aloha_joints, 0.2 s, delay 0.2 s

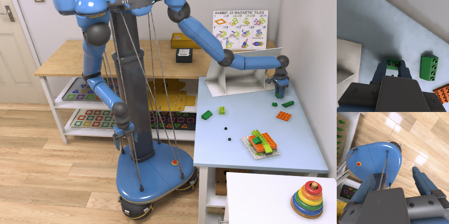R joints -2 -42 128 0 -86 2, 180 -212 734, 0 0 -100, 0 -100 0, 94. L joints 57 37 52 -2 -81 12, 397 718 778, 5 13 -99, 93 -37 0, 31. Torso joints 646. Base. Camera 1236 -593 1756, -68 42 -60, 56 83 -5
[0.997, 0.645, 0.907, -0.028, -1.418, 0.202, 0.33, -0.035, -0.732, 2.237, 0.000, -1.505, 0.035, 1.00, 0.646, 0.000, 0.000, 0.000]

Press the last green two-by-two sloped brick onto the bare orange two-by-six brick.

[0.985, 0.618, 1.052, -0.021, -1.533, 0.148, 0.00, -0.032, -0.732, 2.237, 0.000, -1.505, 0.032, 1.00, 0.646, 0.000, 0.000, 0.000]
